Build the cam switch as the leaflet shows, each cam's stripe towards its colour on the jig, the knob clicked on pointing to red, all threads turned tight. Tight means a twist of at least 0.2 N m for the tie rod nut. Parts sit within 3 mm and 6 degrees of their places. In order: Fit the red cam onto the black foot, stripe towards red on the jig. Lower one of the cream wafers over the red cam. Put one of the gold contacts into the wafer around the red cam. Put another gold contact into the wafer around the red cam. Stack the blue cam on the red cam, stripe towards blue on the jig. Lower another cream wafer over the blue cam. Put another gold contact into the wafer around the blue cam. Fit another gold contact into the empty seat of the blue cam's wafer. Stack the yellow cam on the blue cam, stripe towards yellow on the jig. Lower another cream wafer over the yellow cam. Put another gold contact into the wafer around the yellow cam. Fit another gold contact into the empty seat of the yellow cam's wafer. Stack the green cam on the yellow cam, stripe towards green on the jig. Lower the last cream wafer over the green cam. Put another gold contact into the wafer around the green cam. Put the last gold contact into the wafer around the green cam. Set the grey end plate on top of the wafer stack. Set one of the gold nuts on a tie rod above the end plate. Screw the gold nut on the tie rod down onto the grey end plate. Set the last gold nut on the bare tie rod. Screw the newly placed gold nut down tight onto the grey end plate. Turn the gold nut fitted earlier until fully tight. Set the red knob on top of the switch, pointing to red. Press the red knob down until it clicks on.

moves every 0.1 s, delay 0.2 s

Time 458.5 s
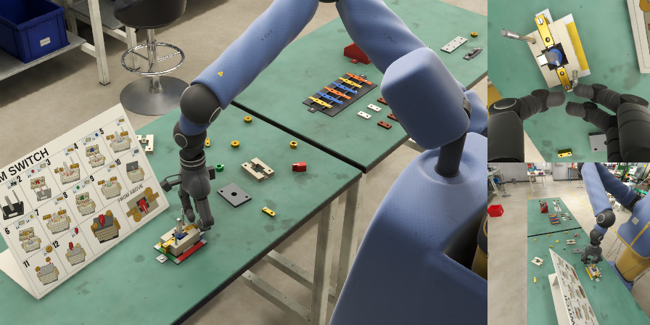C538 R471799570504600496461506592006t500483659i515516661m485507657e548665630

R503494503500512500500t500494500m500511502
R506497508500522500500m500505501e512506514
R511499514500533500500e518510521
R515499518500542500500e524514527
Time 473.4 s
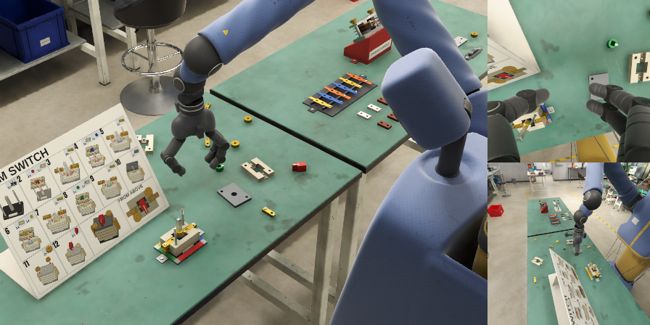C538 R468779604501600502588498547060t500458667i515541669m485541669e564641622

R470500552501504501500e485531518
R466501549501509501500
R462500546501513501500e472534507
R459506543501514500500e465541504
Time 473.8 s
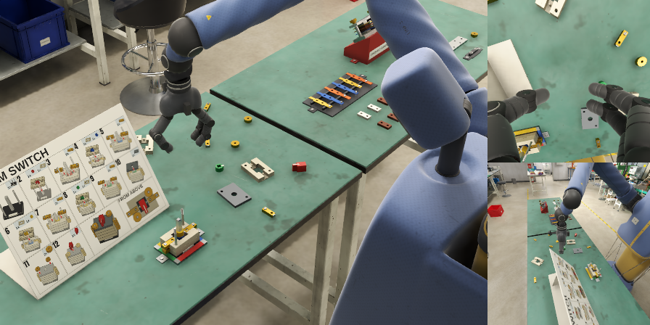C538 R457779628500600502588499548060t500458667i515541669m485541669e562651630

R458515542500515500500e459542497
R458526541500516500500
R458534538501517501500
R465537531501515501500e459559494
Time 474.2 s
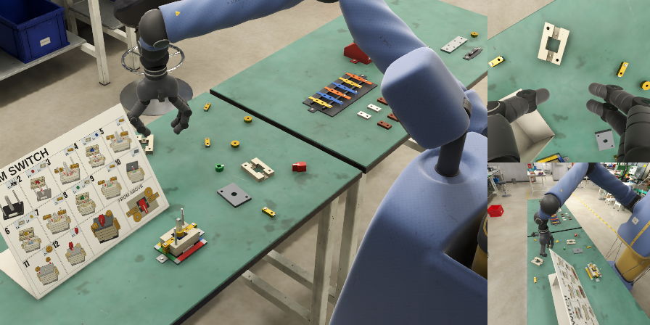C538 R440784648501600500596499529060t500458667i515541669m485541669e549665631

R475535523501511501500e468555496
R486526514501507501500
R494515505501504501500
R498506499
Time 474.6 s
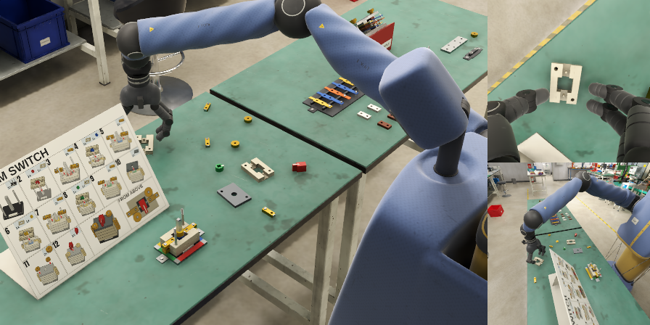C538 R427799661501600499599499510060t500458667i515541669m485541669e533687628

hold
hold
hold
hold
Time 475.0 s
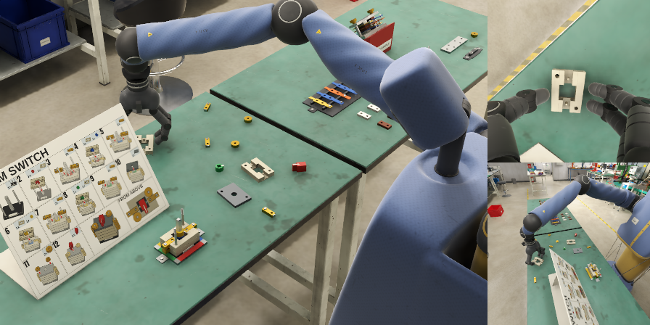C538 R426802662500600500600500508060t500458667i515541669m485541669e531691628

R500501498500501500500
R499503497
R499504497501502500500
R499504497
R500504498500501500500
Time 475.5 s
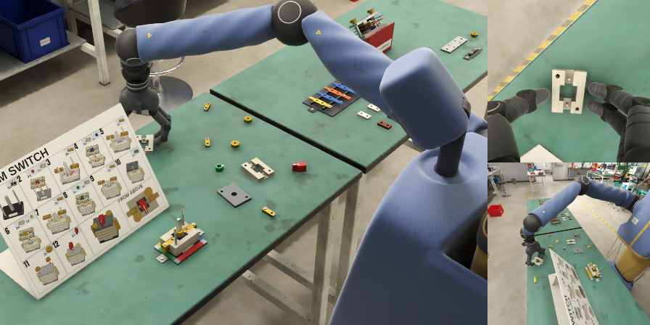C538 R425803662500600500600500507060t500458667i515541669m485541669e530692628

R500504498
R500504499
R500504499
R501503499
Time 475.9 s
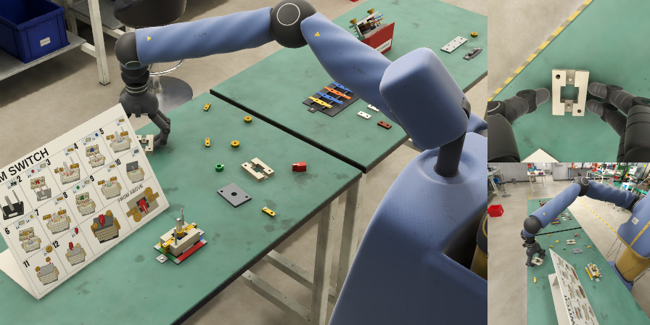C538 R425805661500600500600500506060t500458667i515541669m485541669e530693628

R501498499
Rt500500501
hold
hold
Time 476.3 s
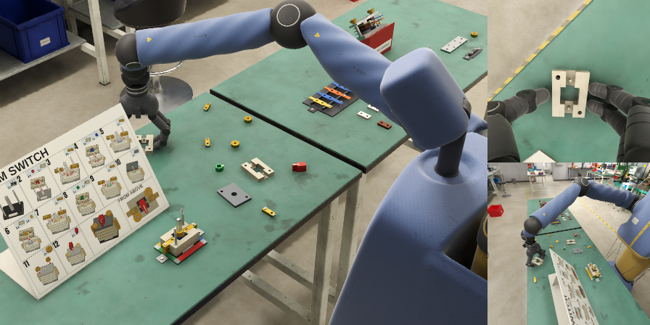C538 R425806662500600500600500506060t500458667i515541669m485541669e530694628

hold
hold
R501502498t500504495i500495493m500495493
R501504498t500505492
R501504498i500496493m500495493
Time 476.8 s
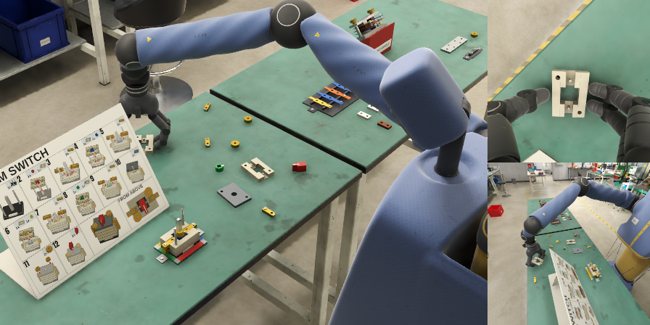C538 R425806662500600500600500506060t500458668i515540669m485541669e530694628

R500502499t500502500i500500501m500500501
Rt500502505i500498502m500498502
R501498499t500506504i500495501m500495501
R501494499t500507502i500493499m500493499
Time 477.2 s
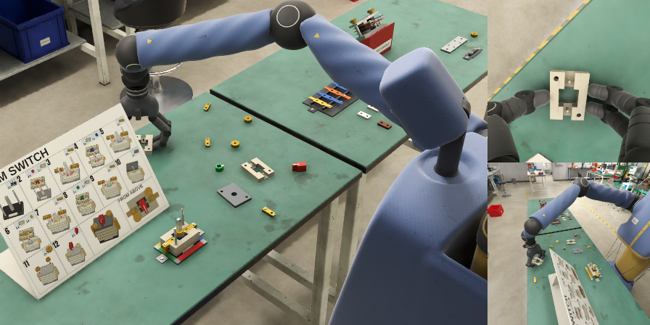C538 R425807662500600500600500506054t500461662i515537663m485537663e530695628

R501486498t500508499i500493496m500493496
R502471494t500509496
R505457487500501500500t500509494
R511450475500503500500i500495498
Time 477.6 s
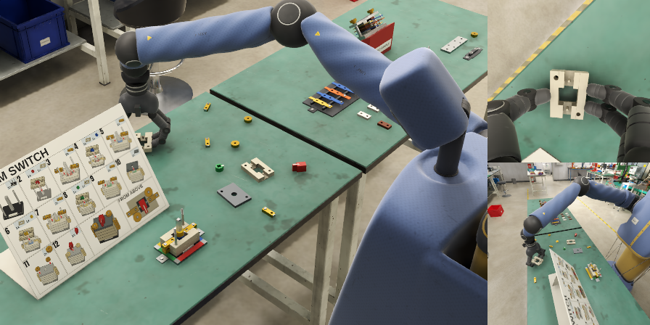C538 R425803661500600500600500506051t500461667i515535663m485535663e530693628

R517452463500506499500t500509496
R525462454500510499500
R531475448500513499500
R535487447499516499500e529478512
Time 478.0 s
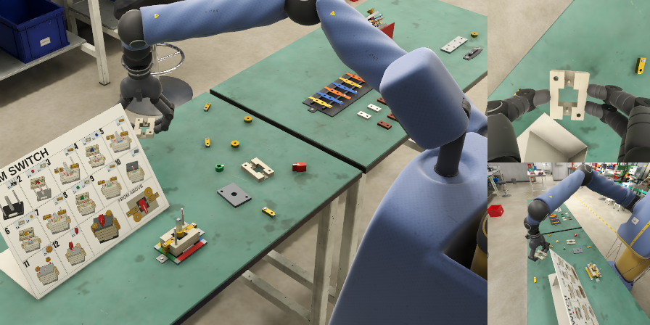C538 R431784650500600501600500499051t500462664i515535662m485535662e538679629

R536495447499518499500e526481510
R538498446499519499500e524491513
R537500447498519499500e521496513
R535500446498520499500e516489504
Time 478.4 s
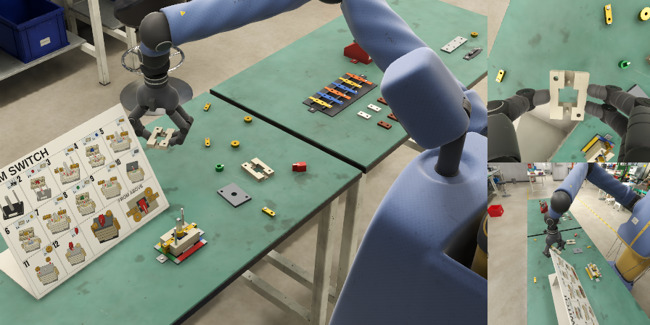C538 R445779627500600502597501475051t500462664i515535662m485535662e552668634

R532499445499520499500e510490501
R527499441499520499500e503498501
R521500439498519499500e496504500
R513500437498517499500
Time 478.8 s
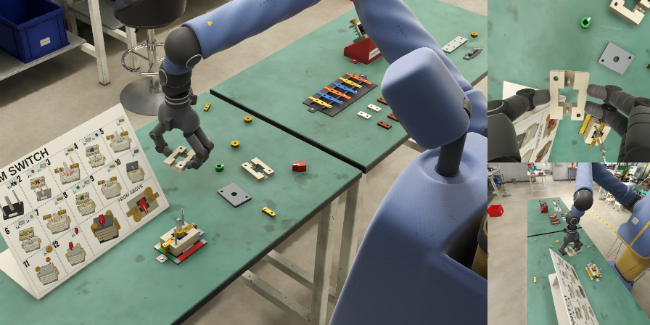C538 R460779604499600502585501448051t500462664i515535662m485535662e560663637

R506500436499513499500
R498500436499508499500
R491500440e469502476
R490502451499499499500
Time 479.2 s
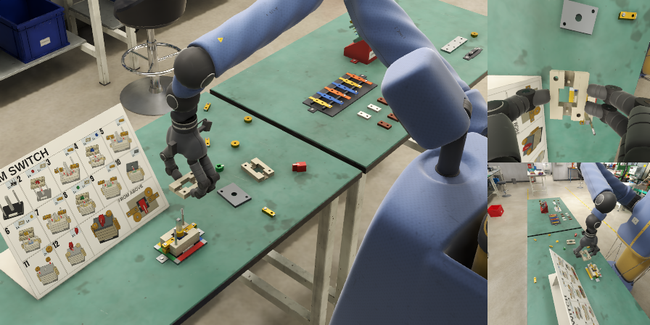C538 R464779578500600501572501430051t500462664i515535662m485535662e555663634

R491505465499497500500
R494508480499497500500
R497509491
R499506497
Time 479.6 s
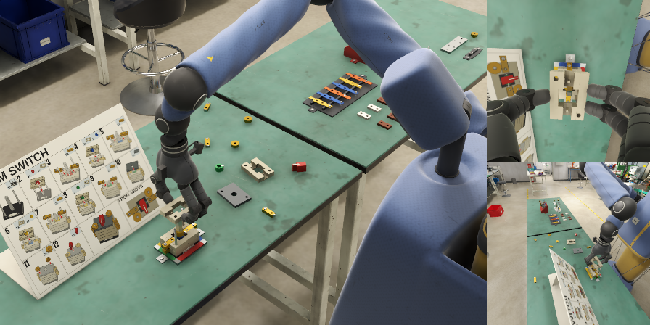C538 R460781560500600500572500431051t500462664i515535662m485535662e543664625

hold
hold
hold
hold
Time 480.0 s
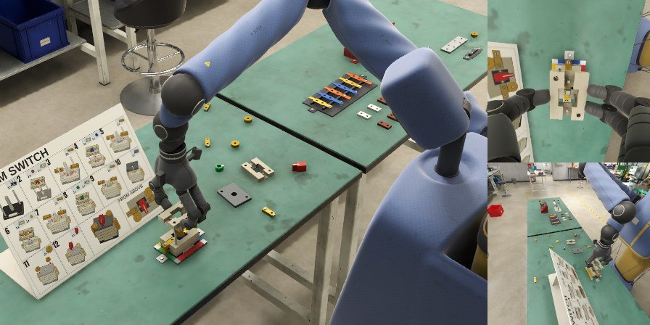C538 R460783559501600500573499432051t500462664i515535662m485535662e541666624

R500501499501499500500
R500503499502499500500
R500504498
R500505498t500509497i500495499m500495499
R500505499
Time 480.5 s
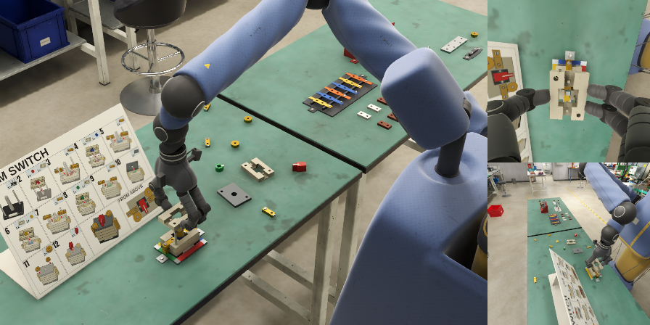C538 R460784559501600501574500432051t500462664i515535662m485535662e540666623

R500505499
R500504499
R500505498
R500505498
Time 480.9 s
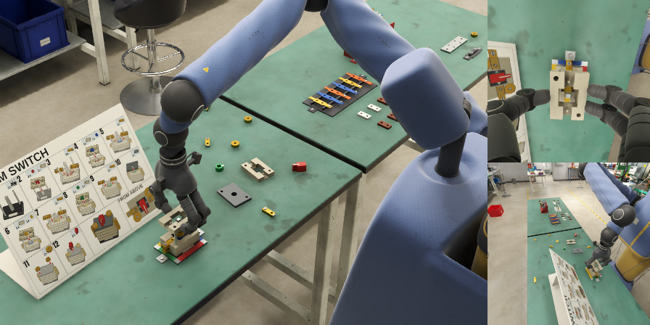C538 R459787559501600501574500432051t500462664i515536663m485536662e540667623

R500505499
R500504499
R500505499
R500505498
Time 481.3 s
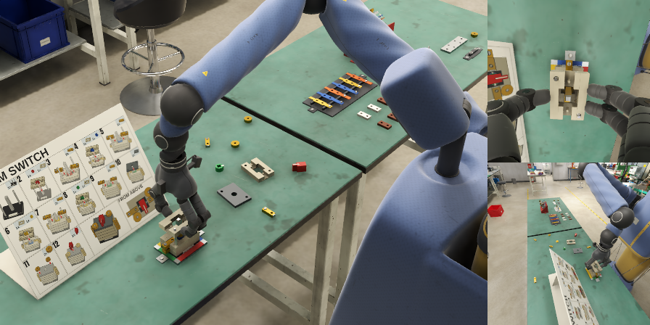C538 R459790559501600501574500432051t500462664i515536663m485536663e539669624

R500505498
R501504499
R501504499
R500504499
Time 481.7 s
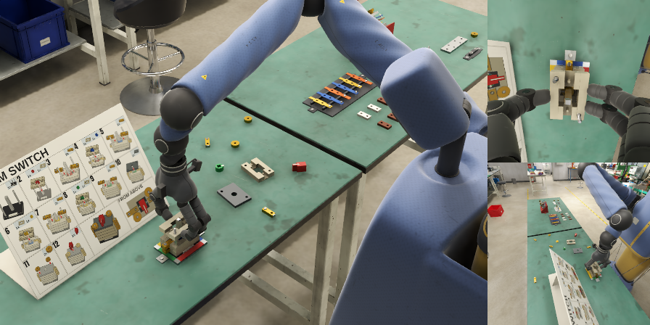C538 R459792559501600501574500432051t500462664i515536663m485536663e538671624

R500505498
R500505498
R500505499
R500505499
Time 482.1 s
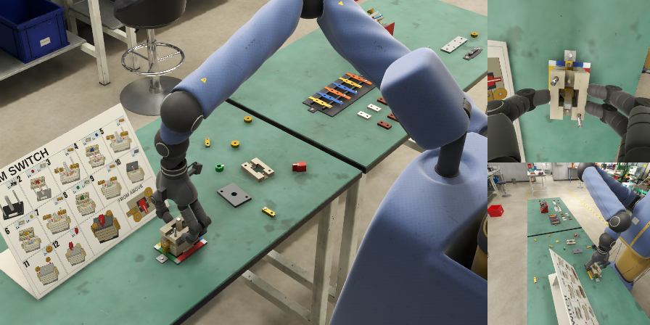C538 R460795559501600501574500432051t500462664i515536663m485536663e537672624

R500505499e499503500
R500505498e499502500
R500503498
R500501499
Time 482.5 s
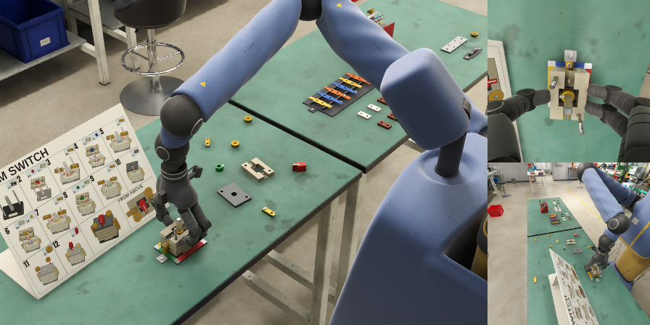C538 R459797559501600501574500432051t500462664i515536663m485536663e537674624

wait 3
Rt500505499i500497500m500497500
Rt500500501i500499500m500499500
Rt500498503i500501503m500501503
Rt500498504i500503505m500503505
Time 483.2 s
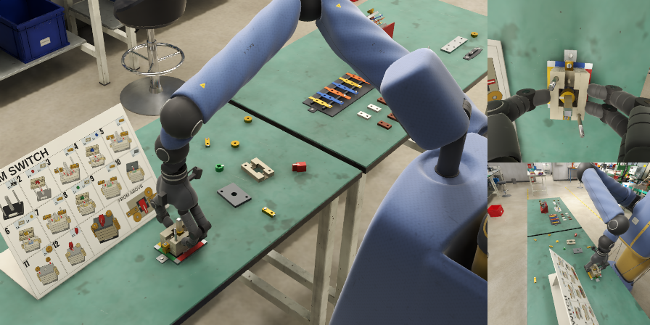C538 R459798559501600501574500432052t500462664i515536663m485536663e536674624

Rt500496506i500503506m500503506
Rt500494508i500506509m500506509
Rm500505508
Rt500498503i500503505
hold
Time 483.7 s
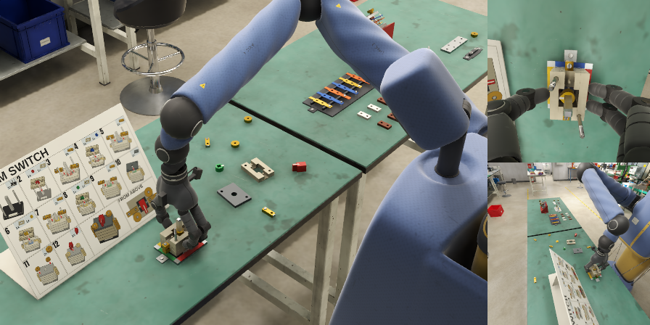C538 R459798559501600501574500432062t500456671i515541670m485541670e536674624

Rt500500499
hold
hold
R500497499
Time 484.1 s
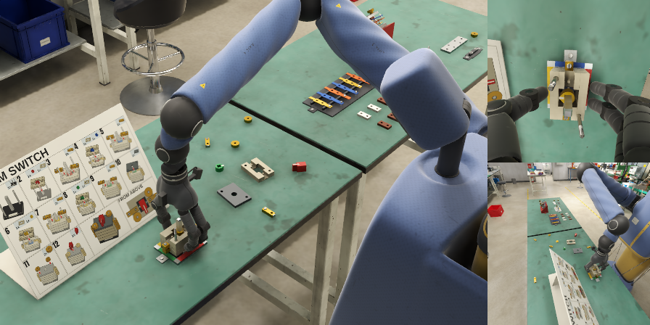C538 R459798559501600501574500432068t500454674i515544675m485544675e536674624

R500495499
R500493498
R500492498
R500491499
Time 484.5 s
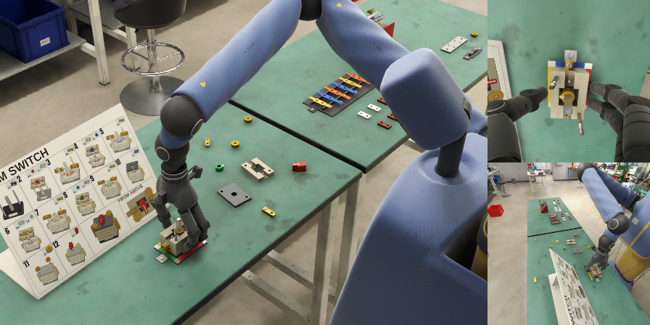C538 R459797559501600501574500432068t500454674i515544675m485544675e537673624

R500491499
R500492499
hold
hold
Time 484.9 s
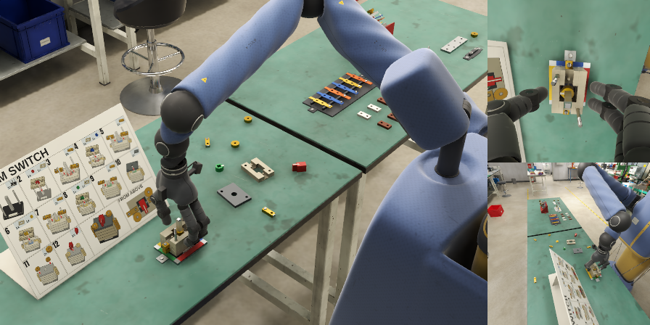C538 R460794559501600501574500432068t500454674i515544675m485544675e538672624

hold
hold
R500493498t500503496i500497494m500496494
R500487498t500509491i500489485m500488485
R500484500t500512486i500489486m500489486
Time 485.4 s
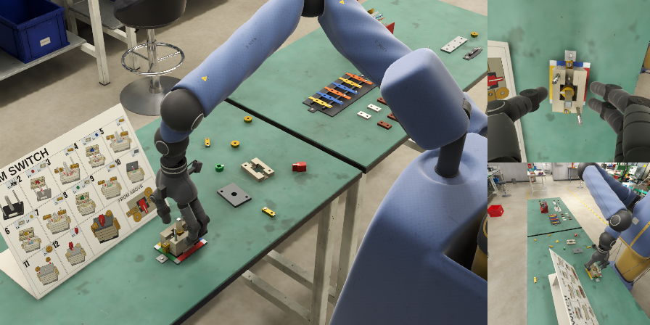C538 R460793559501600501574500432067t500454673i515544675m485544675e538671624

R501483503500501500500t500510489i500490491m500490491
R501478513500506500500i500491497m500491497
R502475526500511500500t500503498i500488499m500488499e519485508
R503481541500516500500t500503500i500493500m500495500e526477507
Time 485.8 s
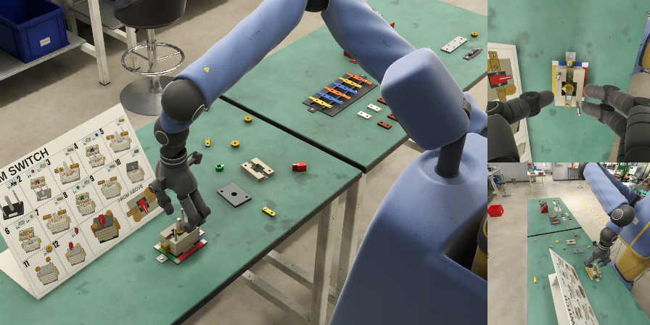C538 R460786560500600501573500431040t500467660i515531660m485530660e540668624

R504490551500521500500t500505500i500495500m500495500e527486513
R504496558500526500500t500506500i500497500m500497500
R504499560500529499500i500497500
R504499560501532499500t500504500m500498500e521511524
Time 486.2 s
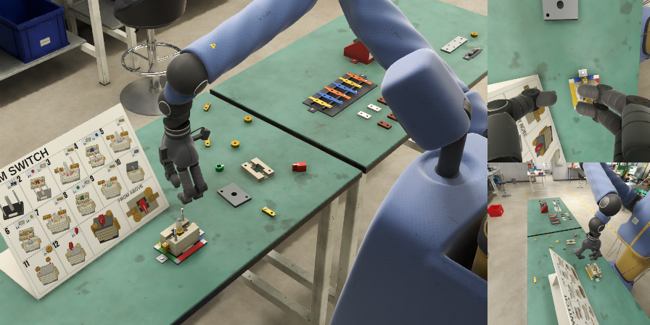C538 R461779579501600501551500414027t500472659i515521660m485522660e551660629

R505499560501534500500t500504500e521498514
R505499560501536500500t500500499e521496512
R505498559502536500500t500501499i500498499m500498499e518506515
R505499560502535500500t500503500i500500501m500499500e516514518
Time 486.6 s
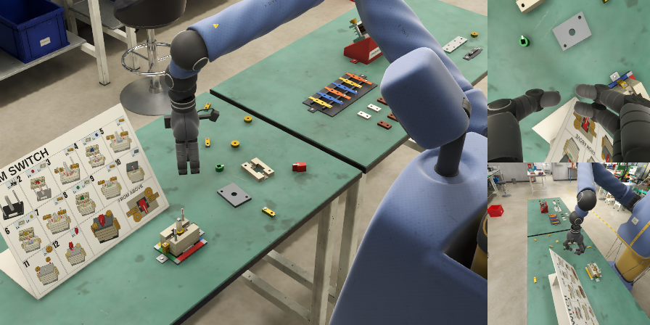C538 R463780606501600500505500400020t500477659i515519660m485519660e561663638

R505500561501535500500t500503500i500498500m500499500e514506512
R505500561501536500500t500505499i500497499m500497499e511501507
R504498558501536500500t500501501i500501500m500501501e509506509
R504498559502536500500t500500501e507514512
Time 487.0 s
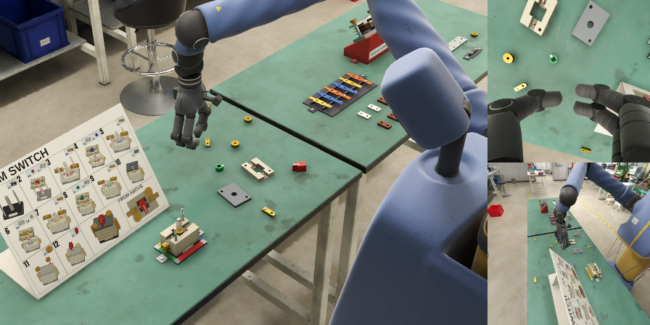C538 R466780633502600499453500412016t500479658i515518660m485518660e570665645

R505499561502536500500m500502501e505518513
R505500560501537500500i500501500m500501500e503518511
R505499560501537500500e499508504
R505500560502537500500e495508502
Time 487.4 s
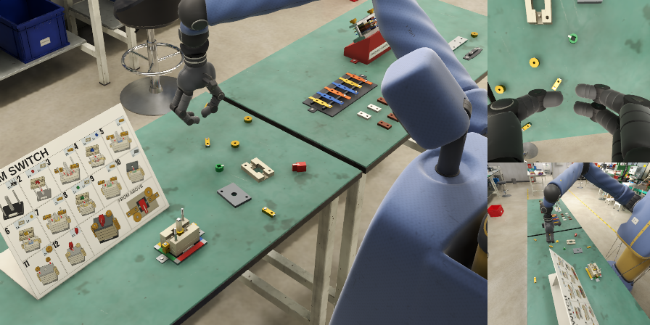C538 R468780659502600499414501449016t500480659i515519660m485519660e574669649

R504501560502537500500e492517505
R505511559502536500500e489528508
R504520560502534500500e486535508
R504531558502532500500e483542508
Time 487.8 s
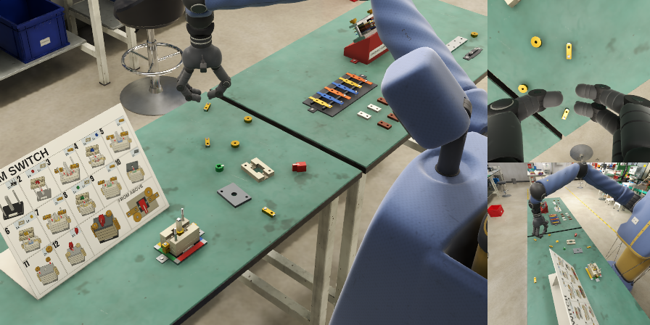C538 R470781686501600499400501503017t500480659i515519660m485519660e573674651

R504537555502529501500e479544507
R504538544502523501500e479542505
R502533531502516500500e481537501
R501523516502509500500
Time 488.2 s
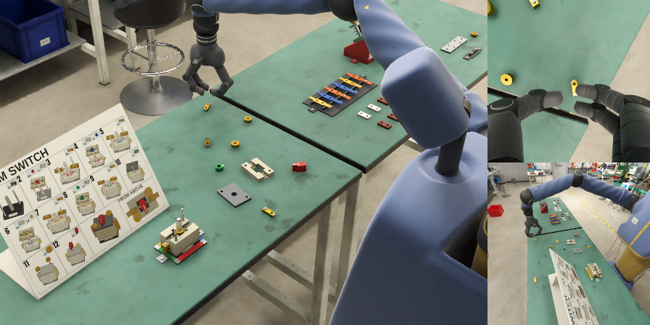C538 R473795711501600499412501548017t500480659i515519660m485519660e567689655

R500514505502504501500
R500505500501501501500
hold
hold
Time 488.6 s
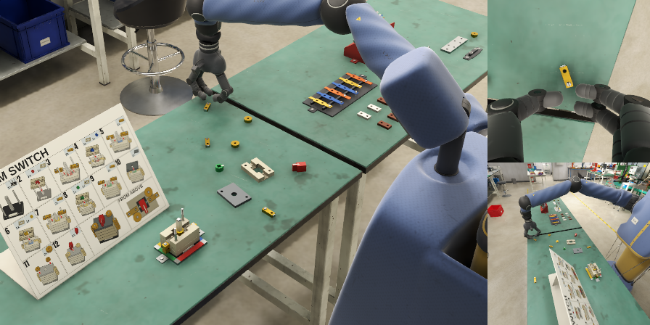C538 R473804718500600500419500559017t500480659i515519660m485519660e563699656

hold
hold
hold
hold
R500498498
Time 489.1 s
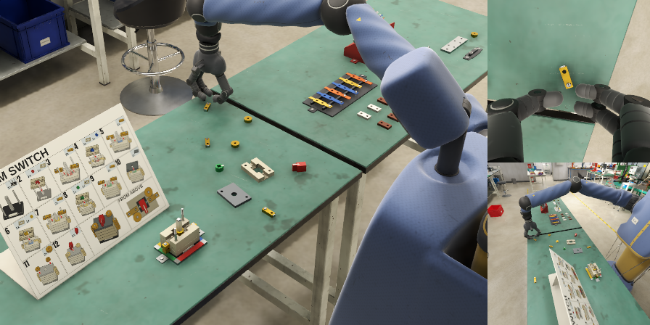C538 R473804718500600500419500558017t500480659i515519660m485519660e563699656

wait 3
R500499497
R500502497
R500503497
R499504496
R499503496501501500500
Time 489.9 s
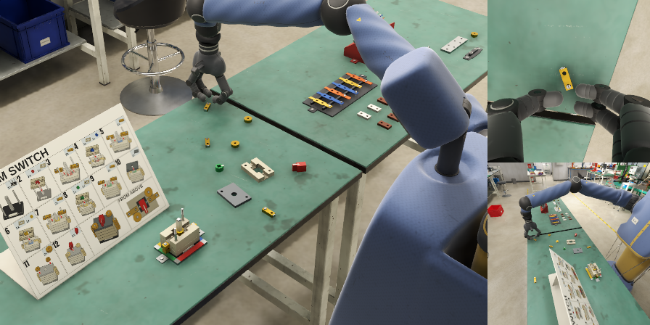C538 R473805718500600500419500558017t500480659i515519660m485519660e563700656

R500504497
R500504499
R500503499
R500502498
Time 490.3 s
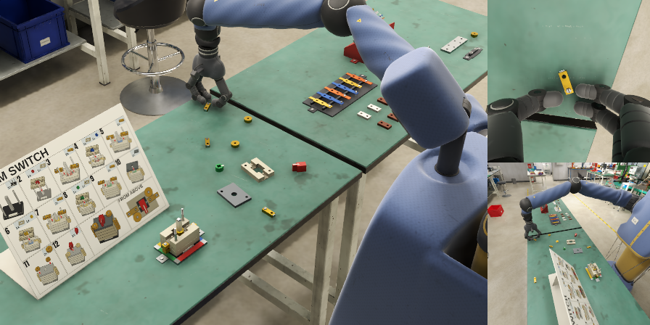C538 R472808717500600500419500559017t500480659i515519660m485519660e564701657

R501502498
R500498498
Rt500499500
hold
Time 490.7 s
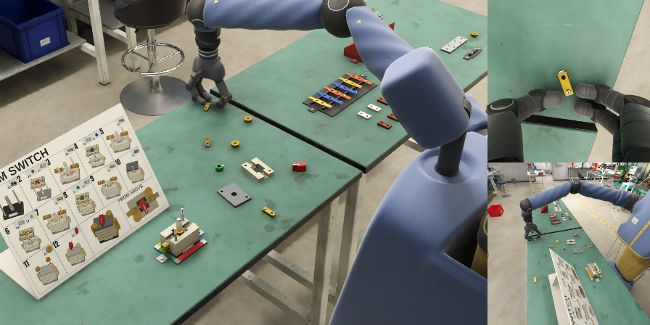C538 R472809717500600500419500559016t500480658i515519660m485519660e564702657

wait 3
Rt500502500i500499500m500498500
R501498498t500505500i500495500m500495500
hold
Rt500504500i500495500m500495500
